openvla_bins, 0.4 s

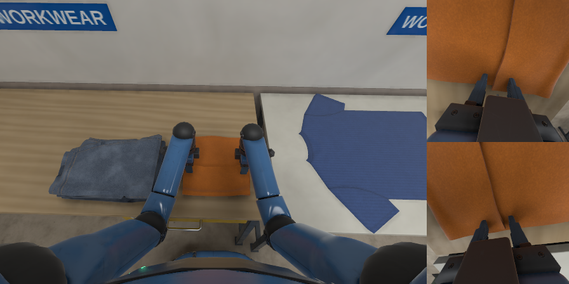R 131 106 859, -1 60 80, 2 -80 60, 46. L -102 101 861, 0 60 80, -2 80 -60, 45. Base. Head 0 55. Camera 1585, 0 -57 -82

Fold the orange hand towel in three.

129 110 141 131 128 128 126 129 109 141 131 129 127 123 128 128 128 128 128
